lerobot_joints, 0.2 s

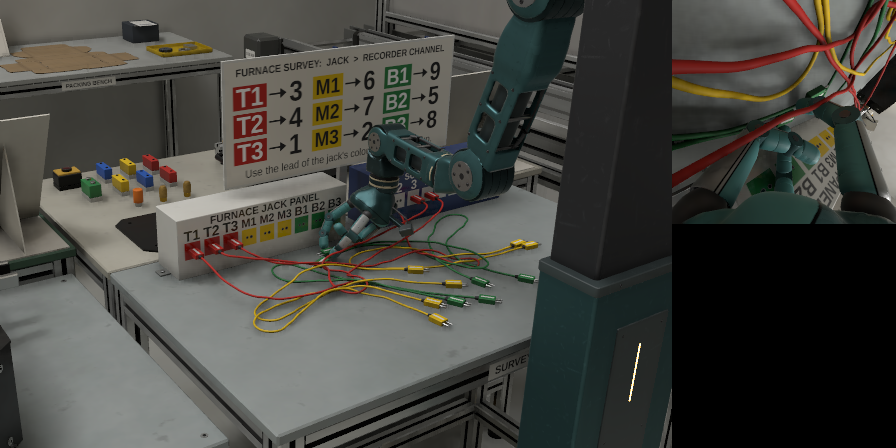R joints 1 12 82 4 -94 -82, 463 104 9, 10 69 -72, 11 71 69, 37, tips 0 30 107, 22 13 153, -23 13 153. Torso joints 783. Base. Camera -836 1017 730, 76 -53 -39, -57 -82 3
{"j1.pos": 0.6, "j2.pos": 11.9, "j3.pos": 82.3, "j4.pos": 3.9, "j5.pos": -93.9, "j6.pos": -82.0, "grip.pos": 25, "thumb_x.pos": 0.0, "thumb_y.pos": 30.0, "thumb_z.pos": 106.8, "index_x.pos": 21.8, "index_y.pos": 12.6, "index_z.pos": 152.5, "middle_x.pos": -22.5, "middle_y.pos": 13.0, "middle_z.pos": 152.8, "t1.pos": 782.8, "forward.pos": 0.0, "left.pos": 0.0, "turn_left.pos": 0.0}

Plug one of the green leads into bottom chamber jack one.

{"j1.pos": 0.6, "j2.pos": 12.8, "j3.pos": 80.3, "j4.pos": 3.8, "j5.pos": -92.7, "j6.pos": -82.0, "grip.pos": 26, "thumb_x.pos": 0.0, "thumb_y.pos": 29.4, "thumb_z.pos": 106.3, "index_x.pos": 21.9, "index_y.pos": 12.9, "index_z.pos": 152.6, "middle_x.pos": -22.7, "middle_y.pos": 12.4, "middle_z.pos": 152.8, "t1.pos": 782.8, "forward.pos": 0.2, "left.pos": 0.0, "turn_left.pos": 0.0}
